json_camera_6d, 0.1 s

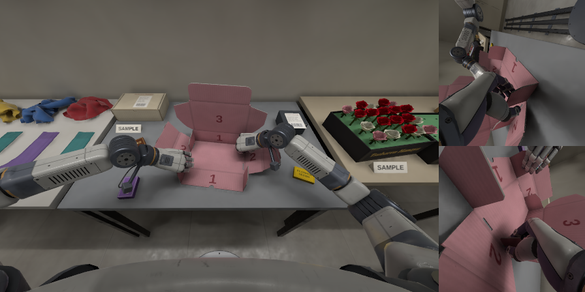R 111 21 692, 4 22 97, -100 -2 5, 0, tips 17 38 125, 22 51 126, 5 49 124, -12 47 121, -28 49 109. L -150 77 596, 7 13 99, -97 -21 10, 29, tips 15 -24 125, 21 -69 126, 4 -69 126, -13 -70 121, -28 -72 109. Base. Head 0 50. Camera 562, 0 -65 -76
{"right": {"position": [0.111, 0.021, 0.692], "rotation": [-0.030, 0.974, -0.223, -0.999, -0.020, 0.048], "gripper": 0.000, "thumb": [0.017, 0.038, 0.125], "index": [0.022, 0.051, 0.126], "middle": [0.005, 0.049, 0.124], "ring": [-0.012, 0.047, 0.121], "little": [-0.028, 0.049, 0.109]}, "left": {"position": [-0.150, 0.077, 0.596], "rotation": [-0.220, 0.969, -0.112, -0.973, -0.209, 0.101], "gripper": 0.029, "thumb": [0.015, -0.024, 0.125], "index": [0.021, -0.069, 0.126], "middle": [0.004, -0.069, 0.126], "ring": [-0.013, -0.070, 0.121], "little": [-0.028, -0.072, 0.109]}, "base": [0.000, 0.000, 0.000], "head": [0.001, 0.869]}

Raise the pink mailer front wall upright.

{"right": {"position": [0.116, 0.038, 0.705], "rotation": [-0.018, 0.968, -0.251, -0.998, -0.002, 0.064], "gripper": 0.000, "thumb": [0.022, 0.079, 0.101], "index": [0.019, 0.029, 0.114], "middle": [0.005, 0.041, 0.119], "ring": [-0.011, 0.043, 0.119], "little": [-0.028, 0.049, 0.109]}, "left": {"position": [-0.149, 0.078, 0.598], "rotation": [-0.221, 0.969, -0.115, -0.973, -0.210, 0.101], "gripper": 0.019, "thumb": [0.015, -0.030, 0.125], "index": [0.021, -0.063, 0.126], "middle": [0.004, -0.063, 0.126], "ring": [-0.013, -0.067, 0.121], "little": [-0.027, -0.067, 0.109]}, "base": [0.000, 0.000, 0.000], "head": [-0.002, 0.869]}
